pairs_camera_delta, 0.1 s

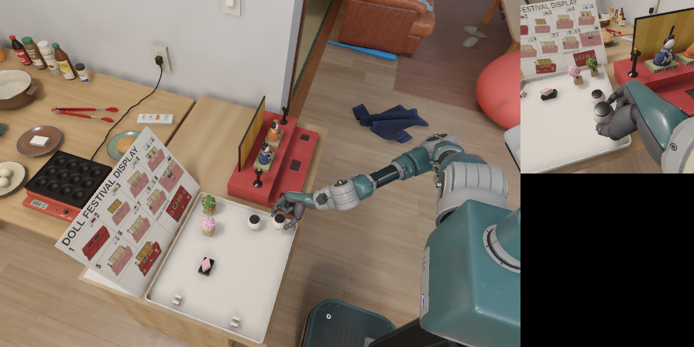R 65 148 1036, -54 78 32, -66 -63 42, 27, tips 15 18 124, 14 75 126, 6 43 68, -10 40 61, -21 39 55. Base. Camera 1004, 5 -59 -81

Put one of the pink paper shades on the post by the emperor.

position x=-11 y=-50 z=-11 rotation rx=-0.1 ry=+0.0 rz=+0.0 grip=-15 thumb thumb_x=+0 thumb_y=+10 thumb_z=-1 index index_x=+2 index_y=-10 index_z=-2 middle middle_x=+0 middle_y=+0 middle_z=-2 ring ring_x=+0 ring_y=+0 ring_z=-2 little little_x=+0 little_y=+0 little_z=-2 | base forward=+0 left=+0 turn_left=+0.0
